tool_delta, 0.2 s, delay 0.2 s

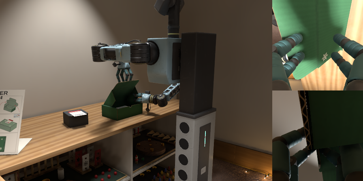R -9 356 1674, -81 1 58, -58 -5 -81, 0, tips 18 -12 128, 19 2 128, -19 5 130, -19 -8 131. L -77 230 1604, 6 100 -6, -70 9 71, 49, tips 19 33 131, 19 -33 131, -19 -32 130, -19 33 131. Base. Camera 1230, 0 18 98, 100 0 0

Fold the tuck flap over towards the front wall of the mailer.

R500499500500500499500t500507498i500480487m500481489r500524486 L501484537477500501501t500500500i500500500m500498501r500500500 B500500500
